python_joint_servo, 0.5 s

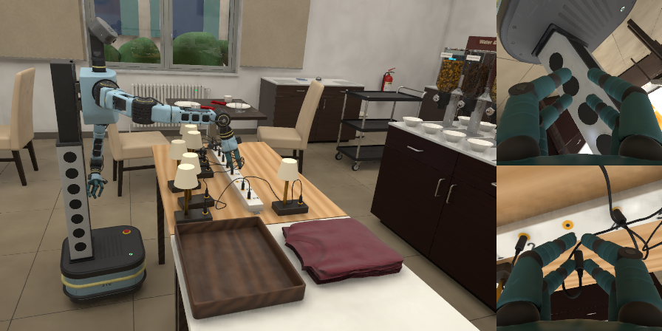R joints 83 69 -86 63 91 -67 -77, 565 -544 911, 33 0 -94, 31 95 10, 4, tips 18 -10 131, 19 10 131, -19 12 132, -19 -11 132. L joints -6 33 -97 33 7 50 -146, -26 223 473, -10 -77 -63, 66 -53 53, 17, tips 19 17 131, 19 -17 131, -19 -16 131, -19 17 131. Torso joints 666. Base. Camera 17 -1896 1465, 38 85 -36, 92 -39 7
right.servo_j([1.446, 1.210, -1.507, 1.107, 1.587, -1.165, -1.352])
right.gripper.move(0.004)
right.move_thumb(0.018, -0.010, 0.131)
right.move_index(0.019, 0.010, 0.131)
right.move_middle(-0.019, 0.012, 0.132)
right.move_ring(-0.019, -0.011, 0.132)
left.servo_j([-0.097, 0.583, -1.698, 0.582, 0.116, 0.878, -2.547])
left.gripper.move(0.017)
left.move_thumb(0.019, 0.017, 0.131)
left.move_index(0.019, -0.017, 0.131)
left.move_middle(-0.019, -0.016, 0.131)
left.move_ring(-0.019, 0.017, 0.131)
torso.move(0.666)
base.move(0.000, 0.000, 0.000)

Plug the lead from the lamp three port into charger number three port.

right.servo_j([1.399, 1.201, -1.503, 1.056, 1.612, -1.109, -1.400])
right.move_middle(-0.019, -0.013, 0.119)
right.move_ring(-0.019, 0.013, 0.119)
left.servo_j([-0.097, 0.583, -1.698, 0.583, 0.116, 0.877, -2.547])
left.gripper.move(0.018)
left.move_thumb(0.019, 0.016, 0.131)
left.move_middle(-0.019, -0.017, 0.131)
